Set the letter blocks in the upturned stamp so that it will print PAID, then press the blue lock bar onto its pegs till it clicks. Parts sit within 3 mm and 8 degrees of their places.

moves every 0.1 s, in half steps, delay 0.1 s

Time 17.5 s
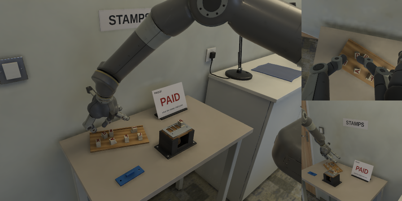C528 R453631431474592530571497570027t500474676i530624657m500524678r470622659e540506375

R534500516500506500500 B512500514
R528500517500506500500 B511500512
R527500518500506500500 B509500509
R524500519 B506500507
R517498517500504500500 B503500504
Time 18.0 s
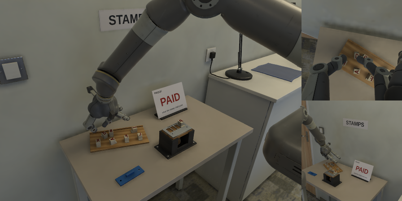C528 R454631432474592530572497570027t500474676i530624657m500524678r470622659e537502376

R511498514
R508500511500502497500
R507500513
R503500506500502500500
hold
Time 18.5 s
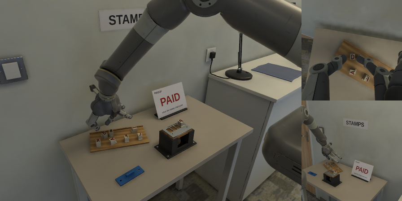C528 R455631435476592530573496569027t500474676i530624657m500524678r470622659e537501378

hold
hold
R500500503481526507500t500498500m500502500
R501500504463552513500
R501500507459560515500
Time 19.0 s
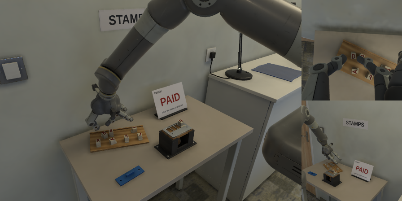C528 R455631435476594525582505557029t500473676i530624657m500525678r470622659e537502380

R500500506457562513500
R500500503456562509500
R501500504455560505500
R501500504456560501500
R500500506456562498500
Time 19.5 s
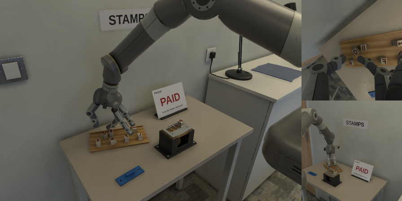C528 R456631436476597500597524494031t500472676i530624657m500526678r470622659e541505393

R501502504456562495500
R500502506459560492500e505538537
R500502506459558489500
R501504504462552486500
R501510507478530491500
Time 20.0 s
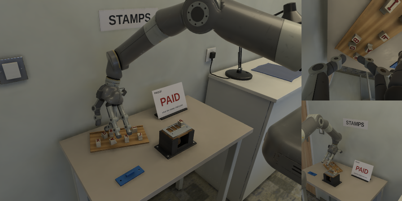C528 R456631436476594475576503435031t500472676i530624657m500526678r470622659e542515402

R501514510493508498500
R501510507
hold
R500500500
hold
R500502500
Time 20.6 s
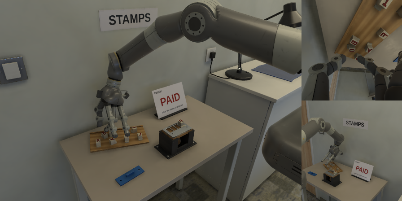C528 R456633438476593471570496429031t500472676i530624657m500526678r470622659e542521405

R501514499
R502526496
R500532497
R500530500
R500524500
